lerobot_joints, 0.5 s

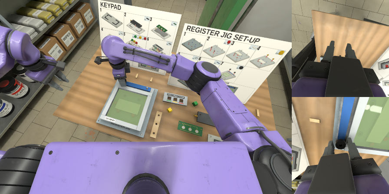R joints 78 -3 101 76 -63 -122 -154, 455 117 943, 0 0 -100, -100 -5 0, 42. L joints 163 90 27 124 53 121 -115, 389 375 1012, 0 0 -100, 95 -30 0, 36. Torso joints 753. Base. Head 0 64. Camera 112 0 1448, 44 0 -90, 0 -100 0
{"right_j1.pos": 77.6, "right_j2.pos": -3.5, "right_j3.pos": 101.0, "right_j4.pos": 75.7, "right_j5.pos": -63.1, "right_j6.pos": -121.5, "right_j7.pos": -154.1, "right_grip.pos": 44, "left_j1.pos": 162.5, "left_j2.pos": 90.5, "left_j3.pos": 26.9, "left_j4.pos": 124.0, "left_j5.pos": 53.0, "left_j6.pos": 121.4, "left_j7.pos": -115.1, "left_grip.pos": 38, "t1.pos": 753.2, "forward.pos": 0.0, "left.pos": 0.0, "turn_left.pos": 0.0, "pan.pos": -0.1, "tilt.pos": 64.1}

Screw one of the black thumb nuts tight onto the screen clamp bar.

{"right_j1.pos": 77.6, "right_j2.pos": -3.6, "right_j3.pos": 100.9, "right_j4.pos": 75.7, "right_j5.pos": -63.1, "right_j6.pos": -121.5, "right_j7.pos": -154.3, "right_grip.pos": 0, "left_j1.pos": 162.5, "left_j2.pos": 90.5, "left_j3.pos": 26.9, "left_j4.pos": 124.0, "left_j5.pos": 53.0, "left_j6.pos": 121.5, "left_j7.pos": -115.2, "left_grip.pos": 38, "t1.pos": 753.2, "forward.pos": 0.0, "left.pos": 0.0, "turn_left.pos": 0.0, "pan.pos": 0.0, "tilt.pos": 64.0}
